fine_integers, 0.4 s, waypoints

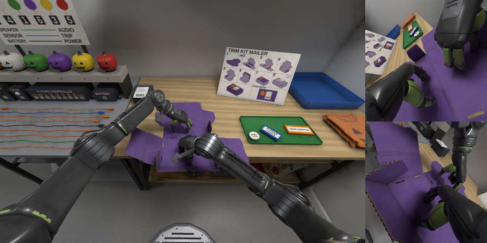R 428 -12 18, -2 2 -100, 89 45 0, 48, tips 15 15 124, 24 79 125, 6 78 125, -10 40 65, -21 39 59. L 567 16 24, -1 1 -100, -7 100 1, 51, tips 16 -13 125, 24 -79 126, 6 -79 125, -10 -40 66, -21 -39 59. Base. Head 0 46. Camera 102 1 573, 69 0 -72, 1 -100 0
42784,-1219,1787,-16276,-26564,-186,4820,1537,1534,12434,2354,7904,12503,594,7804,12507,-1004,4045,6533,-2102,3937,5859,56677,1550,2427,1026,-31304,-189,5110,1578,-1309,12509,2365,-7935,12564,638,-7904,12515,-995,-4005,6633,-2148,-3900,5929,0,0,0,64,8036

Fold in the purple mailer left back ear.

42816,-1197,1752,-16233,-26565,-160,5638,1536,932,12435,2354,8454,12503,583,8452,12507,-1010,4049,6554,-2062,3939,5855,56789,2193,2576,1170,-31279,-72,3900,1421,-2020,12411,2365,-7342,12565,638,-7404,12515,-998,-4010,6648,-2124,-3900,5914,8,16,2,48,8037
